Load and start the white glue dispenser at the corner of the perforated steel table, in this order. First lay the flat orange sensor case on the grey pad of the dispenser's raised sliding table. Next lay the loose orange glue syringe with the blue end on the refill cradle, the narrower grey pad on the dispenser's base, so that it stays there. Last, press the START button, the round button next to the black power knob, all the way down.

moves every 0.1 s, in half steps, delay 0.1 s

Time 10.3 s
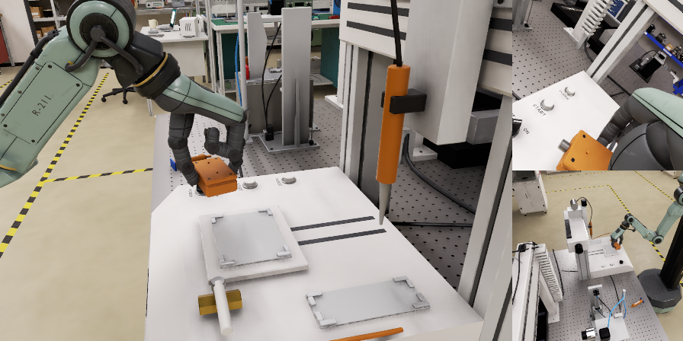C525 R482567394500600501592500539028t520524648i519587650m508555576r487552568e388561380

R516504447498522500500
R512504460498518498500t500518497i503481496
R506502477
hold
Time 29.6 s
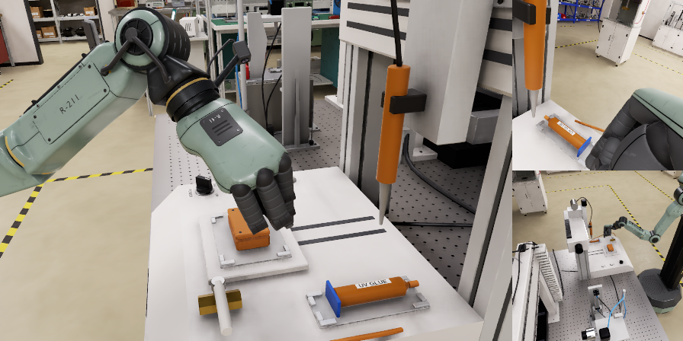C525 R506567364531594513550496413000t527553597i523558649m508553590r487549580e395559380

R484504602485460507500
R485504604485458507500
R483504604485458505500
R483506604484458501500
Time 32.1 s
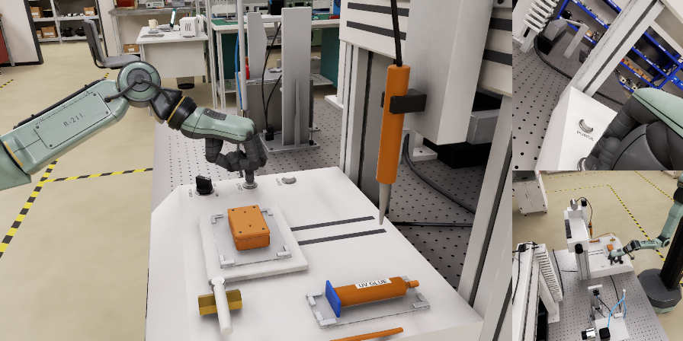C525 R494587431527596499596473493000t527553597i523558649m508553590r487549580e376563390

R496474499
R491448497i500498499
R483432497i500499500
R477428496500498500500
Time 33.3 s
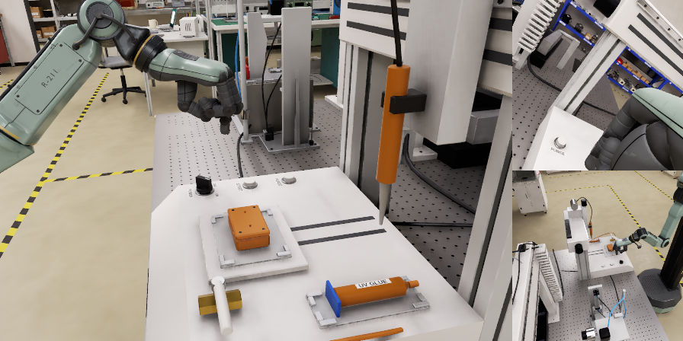C525 R484561429526596498596474494000t527553597i523556648m508553590r487549580e378563392

Ri500502501
R500500498
Rt500500508i499511503m500500504r500500501
Rt498492532i499527505m499505525r500498515
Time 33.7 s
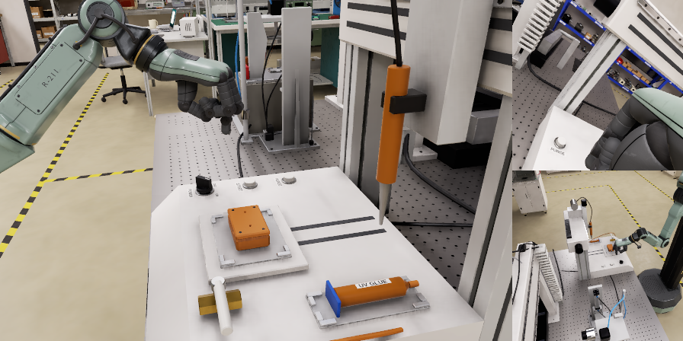C525 R484561429526597498596474494000t527553597i523558649m508553590r487549580e379563392

Rt495465550i501551503m497531550r498513545
Rt493438541i503550499m497560552r497546562
Ri505533497m498559533r496574548
Rt497466501i504520495m501539510r499565520
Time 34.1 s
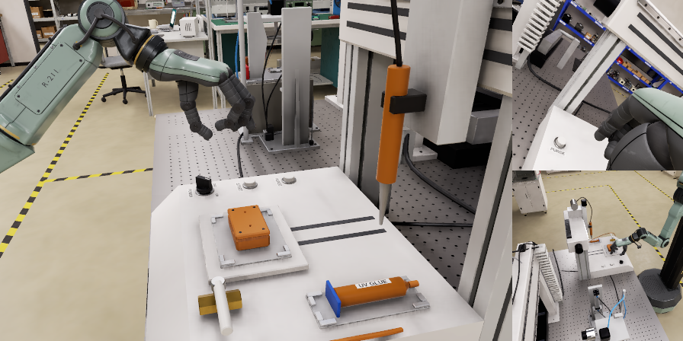C525 R484561429526597498596474494051t522522646i524605654m505580640r485560626e379563392

Rt499487498m501518500
Rm500511500r501513498
Ri500501500
Ri500498501
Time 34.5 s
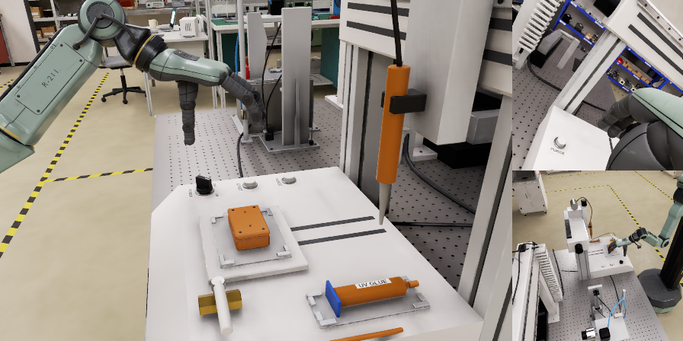C525 R484561429526597498596474494115t519487648i527624649m505622650r484625646e379563392

Ri500499501
Ri500501500
hold
hold
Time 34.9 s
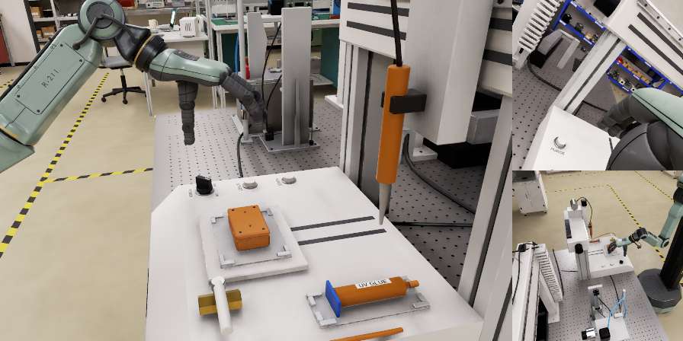C525 R484561429526597498596474494115t519487647i527624649m505625650r484626646e379563392

hold
hold
hold
hold
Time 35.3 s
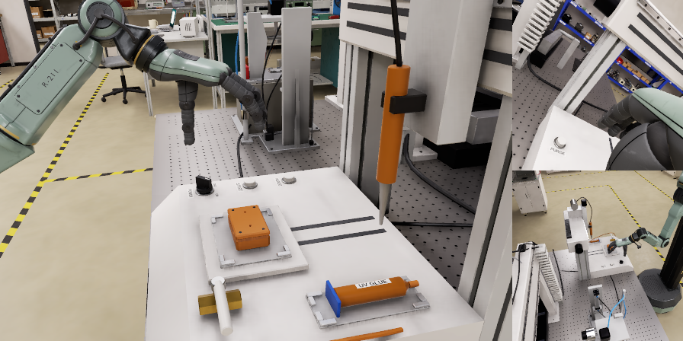C525 R484561429526597498596474494115t519487647i527625649m505625650r484626646e379563392

hold
hold
hold
hold
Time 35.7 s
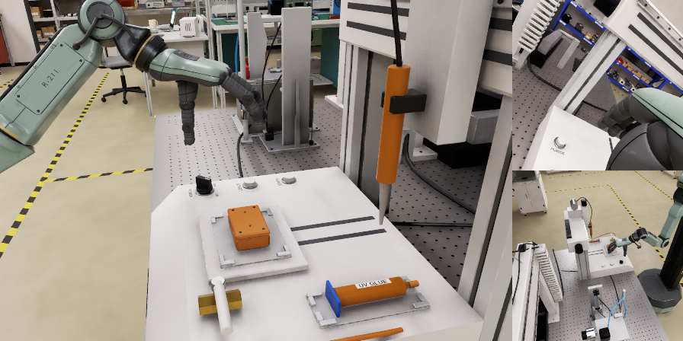C525 R484561429526597498596474494115t519487647i527625649m505625650r484626646e379563392

done
